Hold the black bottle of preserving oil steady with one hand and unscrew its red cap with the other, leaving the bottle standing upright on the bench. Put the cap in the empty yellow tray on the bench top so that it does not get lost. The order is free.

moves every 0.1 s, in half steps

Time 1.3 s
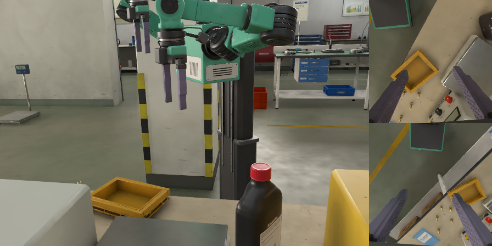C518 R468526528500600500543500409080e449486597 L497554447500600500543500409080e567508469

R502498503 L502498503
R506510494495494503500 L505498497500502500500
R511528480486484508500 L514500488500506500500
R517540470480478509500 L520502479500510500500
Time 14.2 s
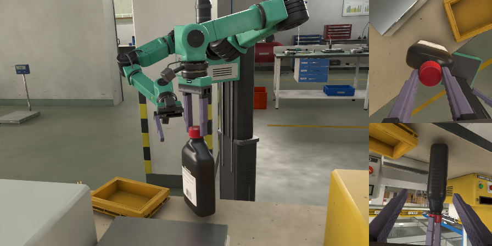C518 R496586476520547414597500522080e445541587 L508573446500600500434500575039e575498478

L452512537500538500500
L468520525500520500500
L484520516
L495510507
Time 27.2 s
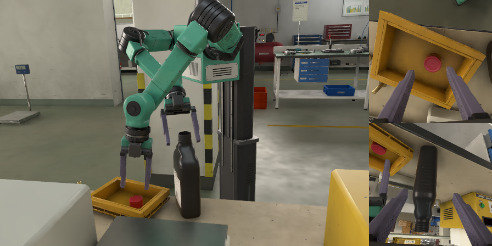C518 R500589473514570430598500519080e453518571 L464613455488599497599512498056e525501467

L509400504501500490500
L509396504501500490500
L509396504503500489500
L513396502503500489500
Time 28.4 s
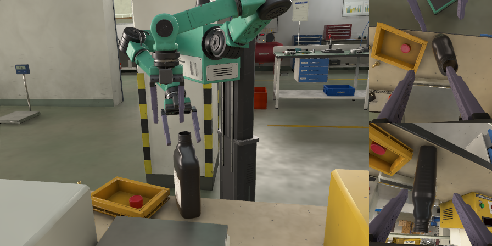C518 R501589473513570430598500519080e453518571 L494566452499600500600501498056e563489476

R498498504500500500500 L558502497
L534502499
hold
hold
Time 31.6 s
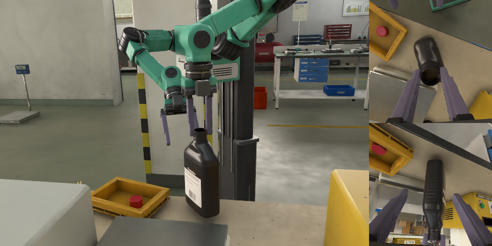C518 R500589473514570430598500519080e453518571 L512573444500600500597500525033e571485484

L564494459499438498500
L564496459499438498500
L564496459499438498500e495488507
L564498459499438498500e493490504
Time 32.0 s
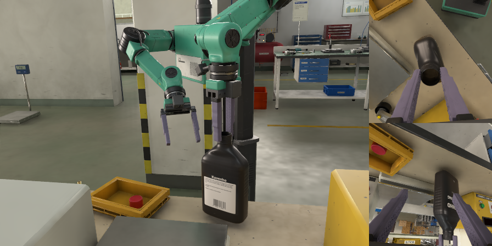C518 R500589473514570430598500519080e453518571 L528573433500600501570500571033e571482487

L563498457497438499500e495496498
L560496457497438499500e493502492
L558496453499438498500e489508485
L553496447500438500500e486516476
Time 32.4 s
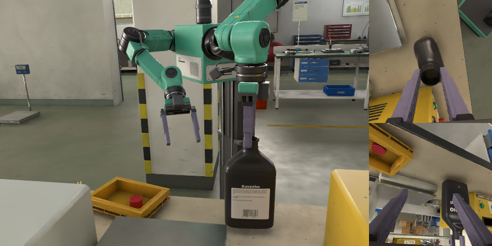C518 R500589473514570430598500519080e452518571 L540573424500600500534500594033e570483485

L543496441500438500500
L528498436499438498500
L509498431497438499500
L486496430497438499500
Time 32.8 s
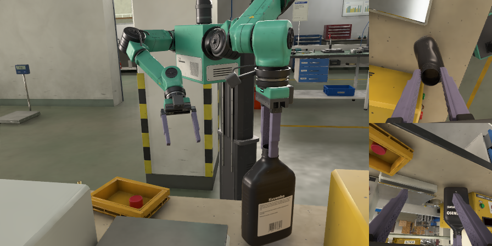C518 R500589473513571430598500519080e452518571 L547573408500600501480499598033e565490477

L471500436497442499500
L467506443497448499500
L476514458498462501500
L490522478497482502500
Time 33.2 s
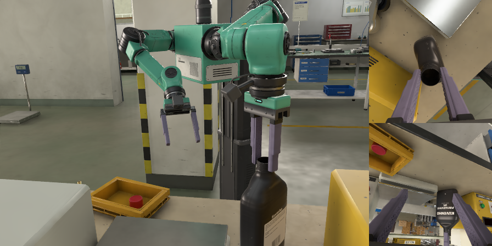C518 R500589473514571430598500519080e452518571 L541575395500600501445499583033e557503467

L496516493
hold
L500500504
L499500503500500500500
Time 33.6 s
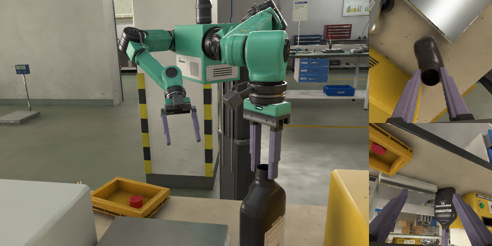C518 R500589473514570430598500519080e452518571 L541577393500600500443500582033e556506466

hold
L500500504
hold
hold
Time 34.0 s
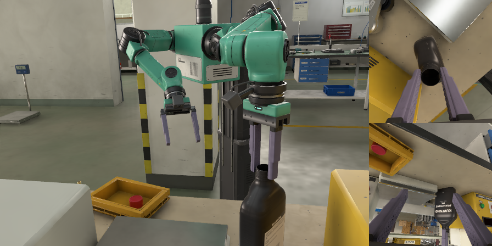C518 R500589473514570430598500519080e452518571 L541577393500600500443500582033e556506466

L502496503500500500500
hold
hold
hold
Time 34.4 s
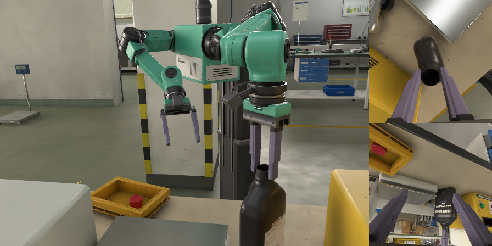C518 R500589473514571430598500519080e452518571 L541577393500600500443500582033e556506466

L501498506498500501527
hold
L501498506500500500500
hold
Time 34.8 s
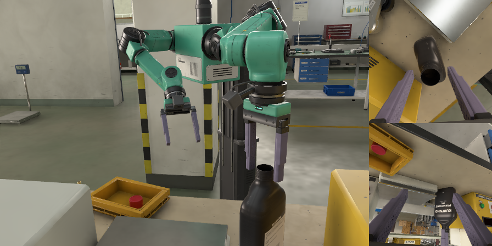C518 R500589473514570430598500519080e452518571 L541577393500600500443500582060e556506466

hold
L500486504
L501468506
L500456516498502501500
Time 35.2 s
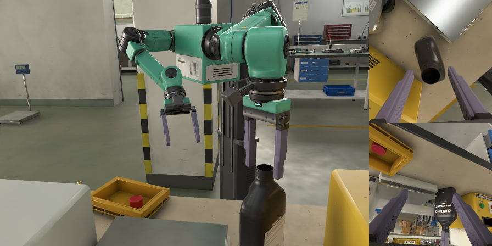C518 R500589473514571430598500519080e452518571 L541574393500600500443500582060e556505466

L498450533
L498454554
R500498504500500500500 L501468571
L504478571502500499500
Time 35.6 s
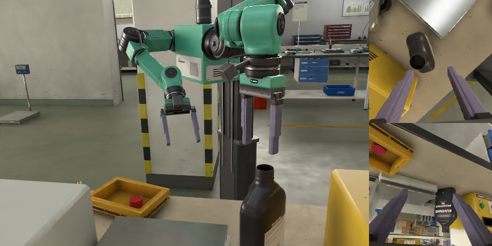C518 R500589473514571430598500519080e452518571 L540566403500600499443501582060e563492474

R502498503 L504484560e514456536
L500490537
L500496516
hold
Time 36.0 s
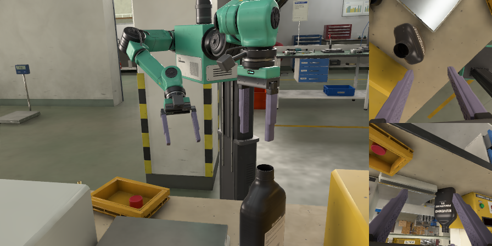C518 R500589473514571430598500519080e453518571 L541563411500600500443500582060e565485480

hold
hold
hold
hold
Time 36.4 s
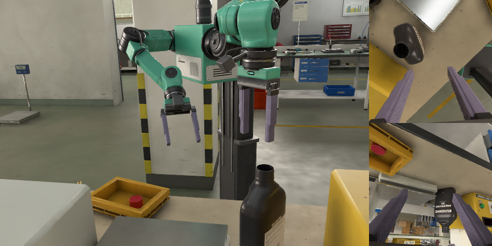C518 R500589473514571431598500519080e453518571 L541564411500600500443500582060e565485480

hold
hold
hold
hold
